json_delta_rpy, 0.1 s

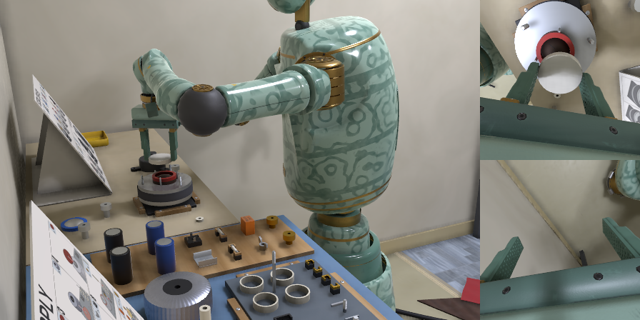R 34 -523 753, -2 -1 -100, 0 100 -1, 110. L 473 179 939, 0 0 -100, 98 -18 0, 57. Base. Camera 269 1375 1328, 1 -95 -32, -100 0 -3

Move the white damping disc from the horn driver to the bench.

{"left": {"position": {"x": 9.6, "y": -18.3, "z": -1.2}, "rotation": {"roll": 0.0, "pitch": 0.2, "yaw": -2.0}, "grip": 0.49}}
